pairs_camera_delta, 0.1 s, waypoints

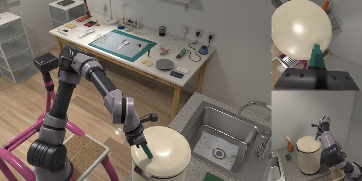R 53 247 884, 39 74 54, 24 49 -84, 0. Camera 2072, 0 -76 -64

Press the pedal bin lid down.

position x=-1 y=+11 z=+7 rotation rx=-0.1 ry=-0.1 rz=+0.1 grip=+1
